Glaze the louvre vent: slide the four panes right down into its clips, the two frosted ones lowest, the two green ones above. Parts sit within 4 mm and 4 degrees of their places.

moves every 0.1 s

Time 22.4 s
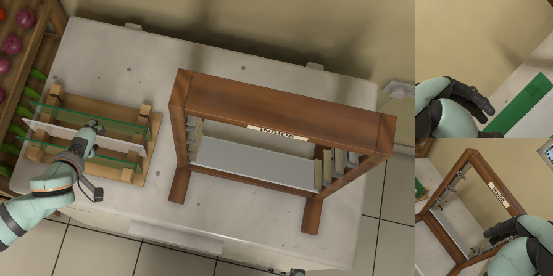C573 R529666240500600500508500600081t513490603i518589604m503590605e596650207 L439753329507595529479530407020t513477605i521444605m506445605e380712240

L472500518493500502500
L481500511495500501500
L489499506497500501500
L496498502
hold
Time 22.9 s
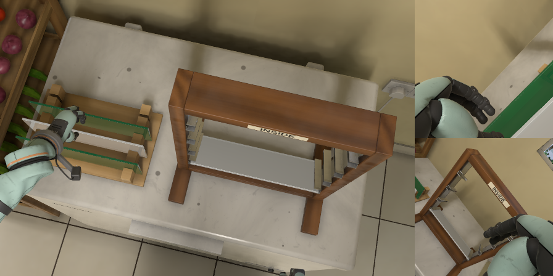C573 R529666240500600500508500600081t513490603i518589604m503590605e596650207 L429754336505598521478521405020t513477605i521444605m506445605e381709242

hold
hold
hold
L502500499
hold
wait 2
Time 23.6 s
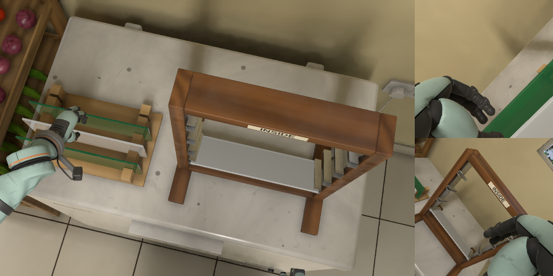C573 R529666240500600500508500600081t513490603i518589604m503590605e596650207 L430754336505598521478521405020t513477605i521444605m506445605e382709242

L500500499
L500503499
L501508498499500500500
L501513499
L500518499e504507502
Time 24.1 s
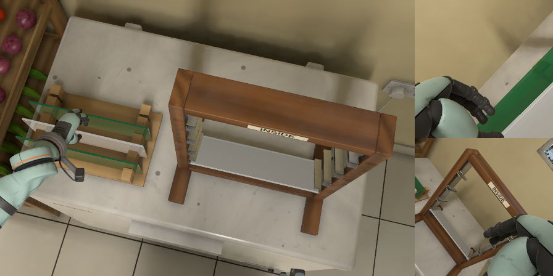C573 R529666240500600500508500600081t513490603i518589604m503590605e596650207 L430759336505598520478521405020t513477605i521444605m506445605e382711243

L500521499
L500521499
L500520498
L500515498
L500508499
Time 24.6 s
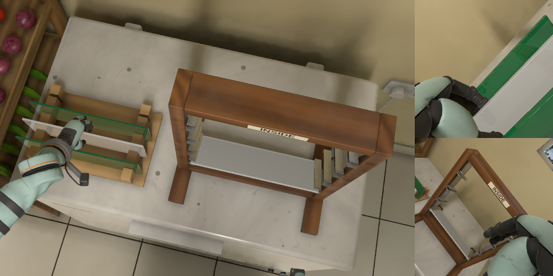C573 R529666240500600500508500600081t513490603i518589604m503590605e596650207 L430770336505598520478521405020t513477605i521444605m506445605e384717243

L500503499
hold
hold
Lt500494500i499503501m500505501
hold
Lt500494500i500505500m500505500
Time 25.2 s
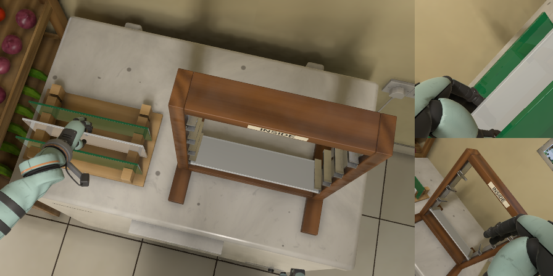C573 R529666240500600500508500600081t513490603i518589604m503590605e596650207 L429771336505598520478521405014t513473605i520446606m506448606e384717243

Lt500494500i500506500m500507500
Lt500495500i500506500
Lt500494500i500506500m500506500
Lt500499499i500507499m500502499
Lt501491497i499505498m499506497
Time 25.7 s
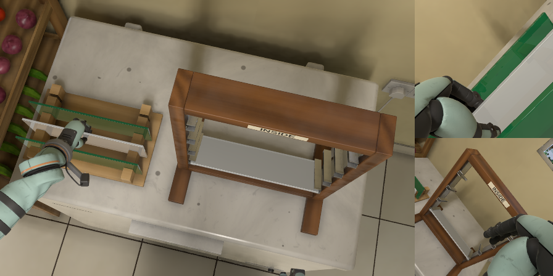C573 R529666240500600500508500600081t513490603i518589604m503590605e596650207 L430771336505598520478521405002t513469605i521454606m506454607e384717243

Lt503474488i497511495m498513493
Lt506462476i495516491m498518488
Lt507460472i495519489m500520486
Lt507461473
L501496498t506462474
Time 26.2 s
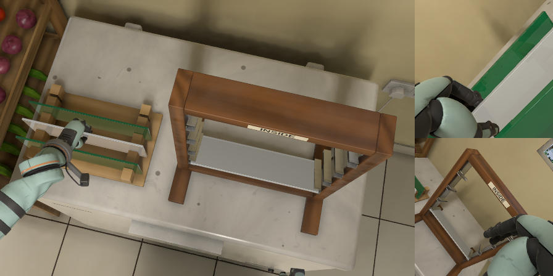C573 R529666240500600500508500600081t513490603i518589604m503590605e596650207 L429771336505598520478520405000t513466604i521455605m505455606e384717243

L501491498
L501482499
L501473499
L500463498
L500455498
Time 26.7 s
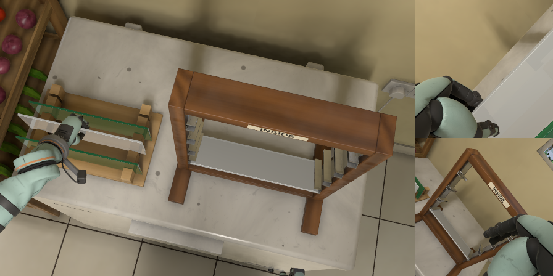C573 R529666240500600500508500600081t513490603i518589604m503590605e596650206 L429761336505598520478521405000t513466604i520455605m505455606e382712242

L501452499
L501453499
L501460499
L501471499
L500483498
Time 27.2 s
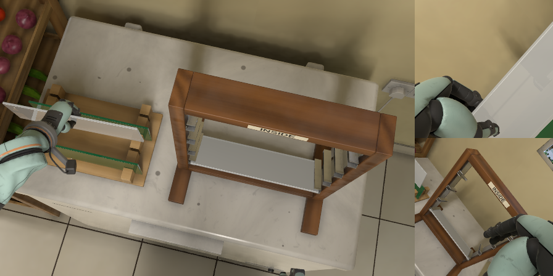C573 R529666240500600500508500600081t513490603i518589604m503590605e596650206 L430740336505598520478520405000t513466604i520455605m505455606e381702243

L500492498
hold
hold
L502497494502500500500
L505496487504500500500e493497494
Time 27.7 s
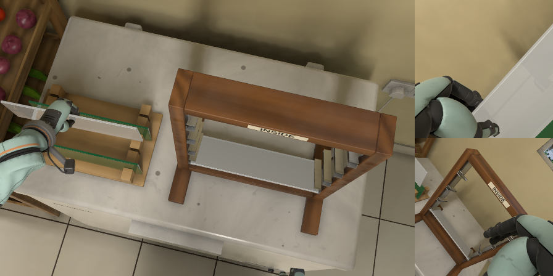C573 R529666241500600500508500600081t513490603i518589604m503590605e596650206 L430739335505598521478522405000t513466604i520455605m505455605e380702242

L509494477507500499500
L512492467510500498500
L516492459513500497500
L521492455514500497500
L526493457514501497500
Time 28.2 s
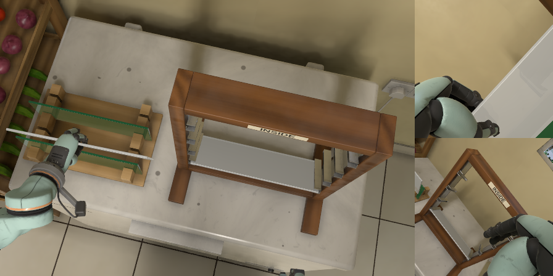C573 R529666240500600500508500600081t513490603i518589604m503590605e596650206 L437736318508591540479541411000t513466604i520455605m505455605e371703232

L530493461515501497500
L535492466514500496500
L538492471514500496500
L542493476513501497500e521529517
L545492479513501497500e529531521
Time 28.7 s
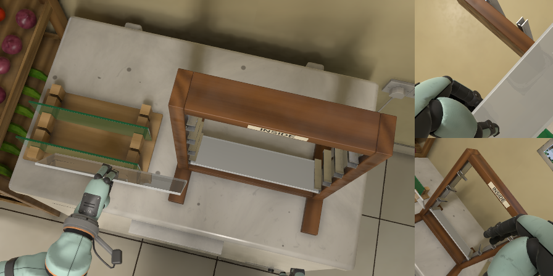C573 R529666240500600500508500600081t513490603i518589604m503590605e596650207 L457732301514577563482564426000t513466604i520455605m505455605e375716234

L548492482513501497500e536534522
L549493483513500498500e542534521
L549493484512500498500e546530519
L549493484512501497500e547526515
L549493484513501497500e548522512
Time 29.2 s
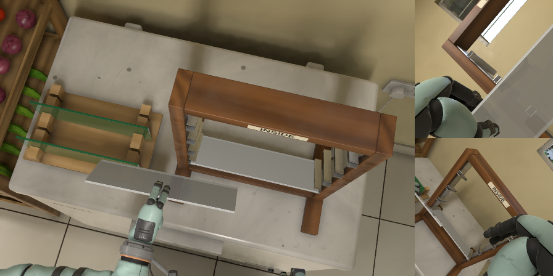C573 R529666240500600500508500600081t513490603i518589604m503590605e596650207 L483729293518559579485581443000t513466604i520455605m505455605e398734245

L548493484513501497500t505462475i495520489m498520487e549517510
L548493484513501497500e548512508
L547493485512501498500e548508506
L544494487511501498500e544504504
L540496490510500498500e539502501
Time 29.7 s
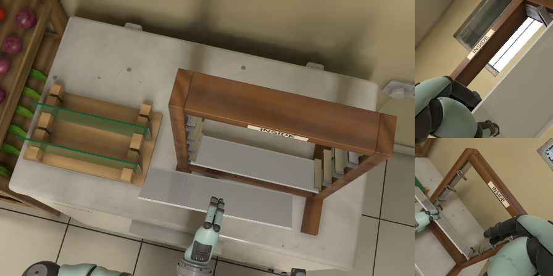C573 R529667240500600500508500600081t513490603i518589604m503590605e596651207 L510726286520538590489592463000t513466604i519454605m505455605e425741249

L534497493509501498500e533499500
L527499496507501498500e526497500
L521500501505501498500
L515502504504501499500
L509503506
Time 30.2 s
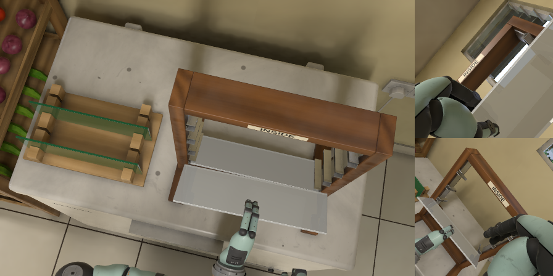C573 R529667240500600500508500600081t513490603i518589604m503590605e596650207 L525726286522526594492596475000t513466604i519454605m505455605e439740248

L504503507501500500500
L502502505
L500500503
hold
L499498499
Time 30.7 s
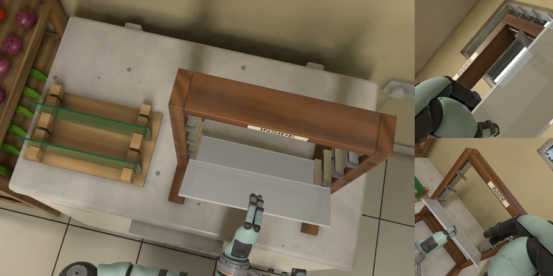C573 R529667240500600500508500600081t513490603i518589604m503590605e596650207 L527728289522526594492597476000t513466604i519454605m505455605e440740248

L499498499
hold
hold
hold
hold
Lt504463475
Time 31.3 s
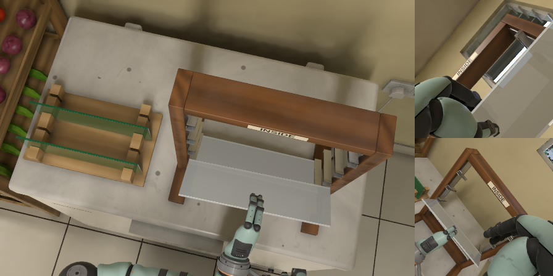C573 R529667240500600500508500600081t513490603i518589604m503590605e596650207 L527728289522526594492597475000t513466604i519454605m505455605e440740248

L497497498
hold
hold
hold
L499498499
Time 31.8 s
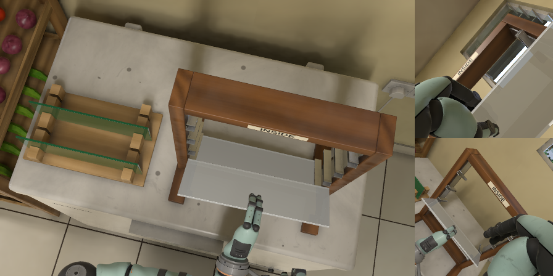C573 R529667240500600500508500600081t513490603i518589604m503590605e596650207 L527728289522526594492597475000t513466604i519454605m505455605e440740248

L499498501500501501500
L499500503500501502500
L499501506
L501503509
L502505511
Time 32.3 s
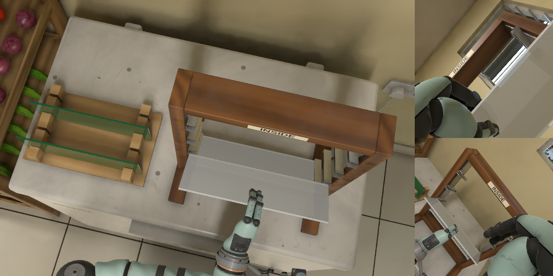C573 R529667240500600500508500600081t513490603i518589604m503590605e596650207 L527729292522527594490596475000t513466604i519454605m505455605e440739249

L501504510e502494503
L500502507
L500500503
hold
hold
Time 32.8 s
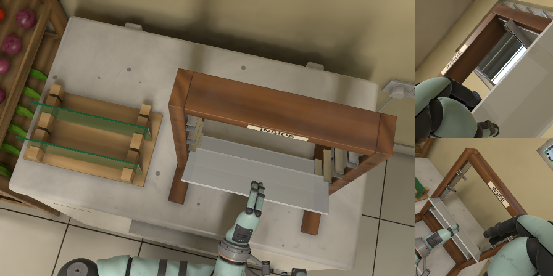C573 R529667240500600500508500600081t513490603i518589604m503590605e596650207 L528731296522527594490596475000t513466604i519454605m505455606e441737250

L499500501
L500503506501500500500
L502505511
L504508516501500501500
L504511520
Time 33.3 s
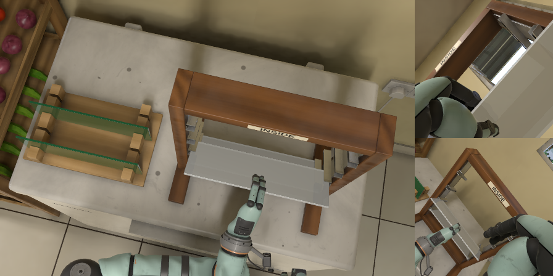C573 R529667240500600500508500600081t513490603i518589604m503590605e596650207 L530735301522526594489596476000t513466604i519454605m505455606e443737250

L504512522
L503511520
L502509518e511494500
L502505512
L500502506
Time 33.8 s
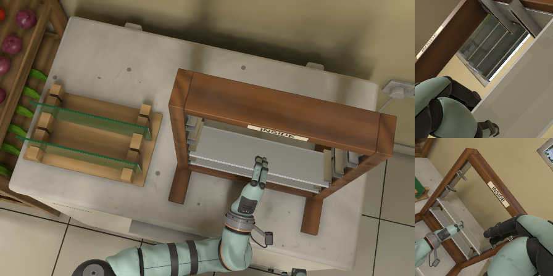C573 R529667240500600500508500600081t513490603i518589604m503590605e596650207 L532741312522526594489597476000t513466604i519454605m505455606e449735249

L499500501
L499498499
hold
hold
hold
hold
